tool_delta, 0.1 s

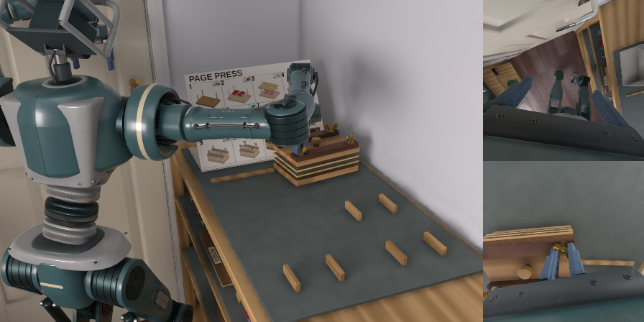R 138 589 1313, 0 100 0, -84 0 -54, 17. L -473 398 1567, 0 100 0, 96 0 -28, 110. Base. Camera 708, -2 43 90, 100 4 0

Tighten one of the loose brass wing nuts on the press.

R501500500500501504513 L500500500 B500500500
